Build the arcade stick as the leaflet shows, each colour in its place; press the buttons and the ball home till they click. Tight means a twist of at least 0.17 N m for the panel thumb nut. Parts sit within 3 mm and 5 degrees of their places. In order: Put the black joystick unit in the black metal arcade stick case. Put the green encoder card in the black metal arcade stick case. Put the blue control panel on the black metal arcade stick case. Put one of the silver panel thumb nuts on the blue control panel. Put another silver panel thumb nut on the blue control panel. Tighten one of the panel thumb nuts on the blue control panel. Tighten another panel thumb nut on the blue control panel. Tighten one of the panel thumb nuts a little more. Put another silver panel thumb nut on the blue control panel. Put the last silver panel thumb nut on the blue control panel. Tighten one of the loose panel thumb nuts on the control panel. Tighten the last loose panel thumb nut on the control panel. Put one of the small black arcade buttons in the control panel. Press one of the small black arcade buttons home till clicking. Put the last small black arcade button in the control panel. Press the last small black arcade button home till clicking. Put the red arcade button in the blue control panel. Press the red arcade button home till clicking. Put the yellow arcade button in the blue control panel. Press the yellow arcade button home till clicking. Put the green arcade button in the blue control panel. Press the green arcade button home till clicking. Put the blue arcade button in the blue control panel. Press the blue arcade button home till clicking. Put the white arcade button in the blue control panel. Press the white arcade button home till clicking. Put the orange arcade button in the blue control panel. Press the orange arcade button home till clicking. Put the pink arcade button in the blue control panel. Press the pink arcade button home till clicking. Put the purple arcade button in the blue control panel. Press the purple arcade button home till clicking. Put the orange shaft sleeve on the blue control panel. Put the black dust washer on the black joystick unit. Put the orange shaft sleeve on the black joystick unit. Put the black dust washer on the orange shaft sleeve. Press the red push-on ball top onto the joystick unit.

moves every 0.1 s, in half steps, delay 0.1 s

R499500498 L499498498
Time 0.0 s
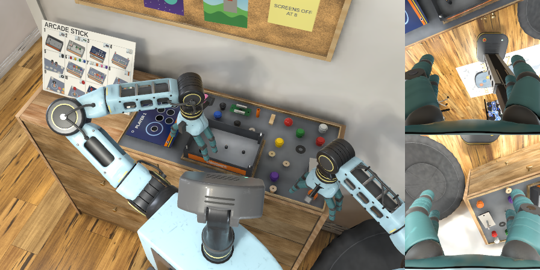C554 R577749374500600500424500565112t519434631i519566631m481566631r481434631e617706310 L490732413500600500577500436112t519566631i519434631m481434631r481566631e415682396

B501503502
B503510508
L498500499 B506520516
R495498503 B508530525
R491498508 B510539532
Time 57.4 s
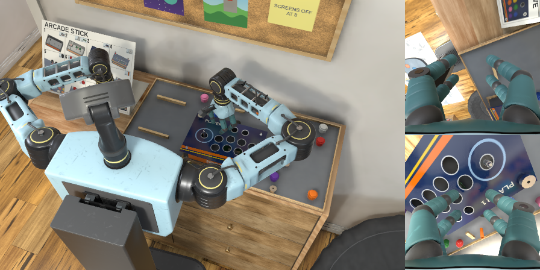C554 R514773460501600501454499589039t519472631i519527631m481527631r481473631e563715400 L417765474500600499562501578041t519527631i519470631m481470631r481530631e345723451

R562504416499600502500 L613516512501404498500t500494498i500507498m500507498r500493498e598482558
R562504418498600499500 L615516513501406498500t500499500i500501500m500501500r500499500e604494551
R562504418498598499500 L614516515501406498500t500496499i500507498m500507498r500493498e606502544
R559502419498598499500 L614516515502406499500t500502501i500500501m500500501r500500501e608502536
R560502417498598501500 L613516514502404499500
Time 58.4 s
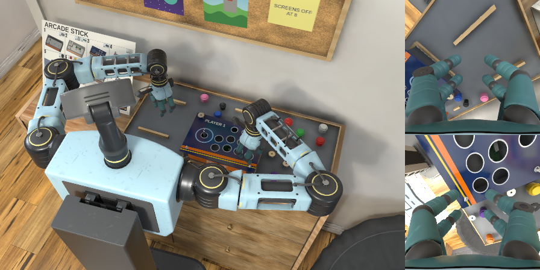C554 R538775429500600501574499567039t519472631i519527631m481527631r481473631e571718359 L461772480499600500444500583034t519525631i519475631m481475631r481525631e386718466

R557502419500598500500 L613516514502406499500
R557504419500596500500e463508398 L613516514502406499500
R559504419500596500500e458510402 L611516514501406496500
R554522424498590499500e459510413 L599514512501416496500
R546552434498578499500e464504437 L578512511501432496500
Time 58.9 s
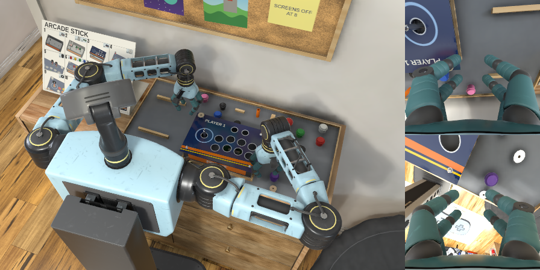C554 R550776414500600501600500509039t519472631i519527631m481527631r481473631e565719338 L483775483499600500406499535034t519525631i519475631m481475631r481525631e410720462

R533572451498558499500e476500462 L552508507503452497500
R517576470e489498482
R506560485500516500500
R500536494 L499500502
hold
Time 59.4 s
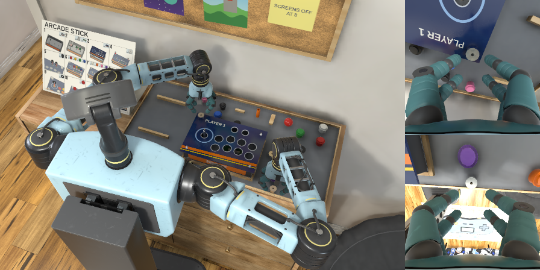C554 R557787405500600500596500472039t519472631i519527631m481527631r481473631e560719330 L494777485500600500400500503034t519525631i519475631m481475631r481525631e422720457

L498498499500500500500
R499500498501500498500
hold
hold
hold
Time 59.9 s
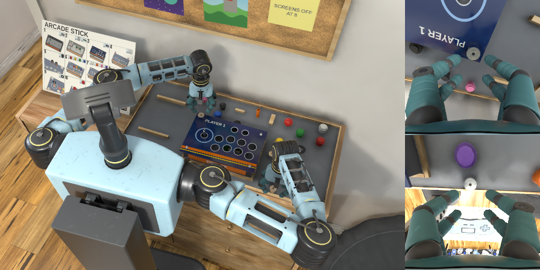C554 R557789405500600500596500471039t519472631i519527631m481527631r481473631e560719330 L495776485500600500400500503034t519525631i519475631m481475631r481525631e423720456

R493510502
R493522502
R493540502
R496550501
R496548499
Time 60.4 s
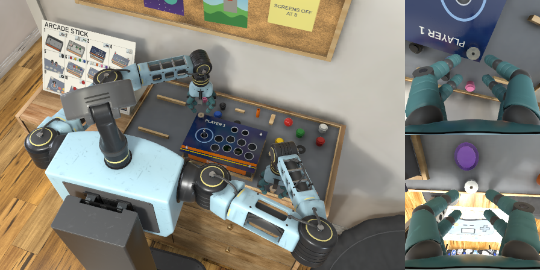C554 R557793406500600500596500471039t519472631i519527631m481527631r481473631e561719331 L494776485500600500400500503034t519525631i519475631m481475631r481525631e423720456

R496538499500500500500
R497522497
hold
hold
R498500499t500506500i500494500m500495500r500505500
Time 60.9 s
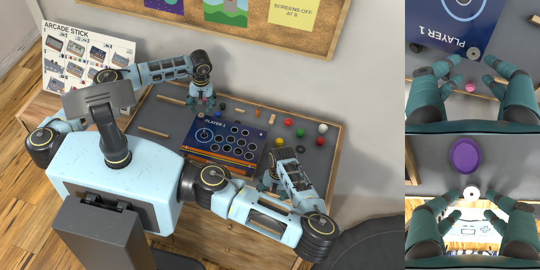C554 R556799405500600500596500471039t519472631i519527631m481527631r481473631e563719334 L494776485500600500400500503034t519525631i519475631m481475631r481525631e423720457

Rt500512500i500488500m500488500r500511500
Rt500513500i500488500r500511500
Rt500506500i500495500m500493500r500510500
Rt500500499i500500499m500495500r500505500
Rt500504499i500496499m500499500r500501500
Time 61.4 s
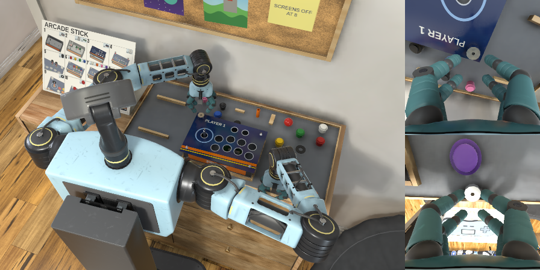C554 R556799406500600500596500471021t519482632i519519632m481516631r481484631e563719334 L494776485500600500400500503034t519525631i519475631m481475631r481525631e423720456

Rt500507498i500490497m500495498r500504498
Rt500510497i500485495m500490496r500509496
Rt500510496i500484494m500489495r500510495
Rm500492497r500507497
hold
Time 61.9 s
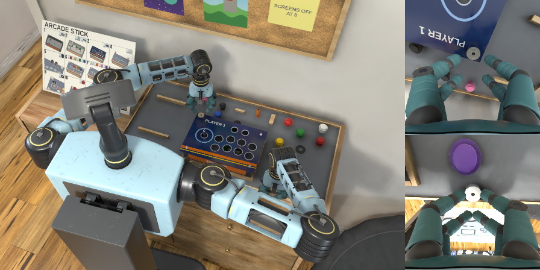C554 R556799406500600500596500471018t519484631i519519631m481507627r481493627e563719334 L494776485500600500400500503034t519525631i519475631m481475631r481525631e423720456

Rt500508498i500487496m500499500r500501500
Rt500505499i500491498m500504502r500497502
Rt500504499i500492498m500505502r500496502
hold
hold
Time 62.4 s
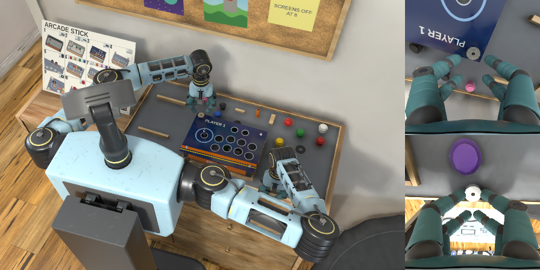C554 R556799406500600500596500471019t519483631i519519632m481509629r481490629e563719334 L494776485500600500400500503034t519525631i519475631m481475631r481525631e423720456

hold
R496498499
R494498500
hold
hold
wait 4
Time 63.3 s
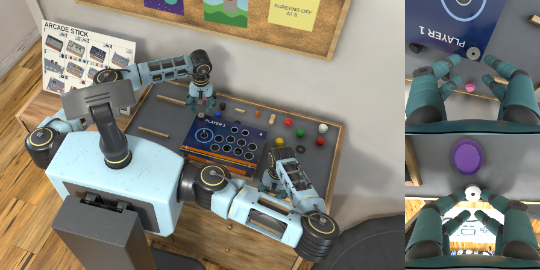C554 R556799406500600500596500471019t519483631i519519632m481511629r481489629e563719334 L494776485500600500400500503034t519525631i519475631m481475631r481525631e423720456

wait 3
R497480497
R497460497
R496434499
R496416499500496500500i500490497m500499500e489504482
R493418502500474500500t500506498i500489496m500498499r500501499e492508485
R490432505500448500500t500507498i500488496m500497499r500503499
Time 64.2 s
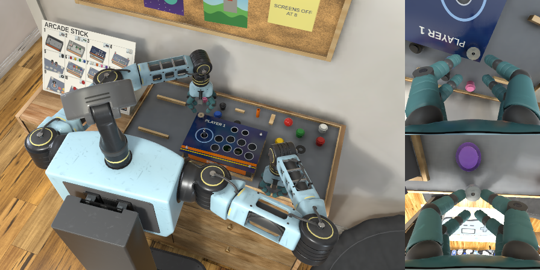C554 R556792406500600500596500471019t519483631i519519632m481511629r481489629e561718331 L494776485500600500400500503034t519525631i519475631m481475631r481525631e423720456

R487454509500424500500t500508497i500487495m500496498r500504498
R485470510500412500500t500509497i500486495m500496498r500504498
R485480510500406500500t500510497i500484494m500495498r500504498
R483488509500404500500
R483490509500404500500m500497499e508502517
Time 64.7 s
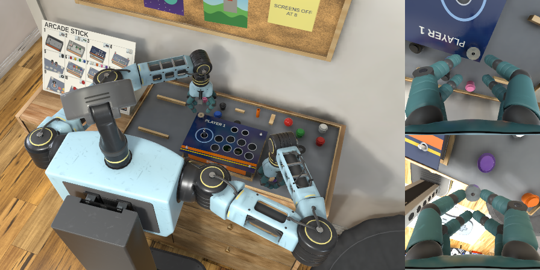C554 R554782407500600500599500515018t519484631i519518631m481507628r481492627e561719331 L494777485500600500400500503034t519525631i519475631m481475631r481525631e423720456

R482492511500404500500e509504517
R482492511500404500500e509506517
R482492511500404500500
R483492509500402500500
R483490509500404500500
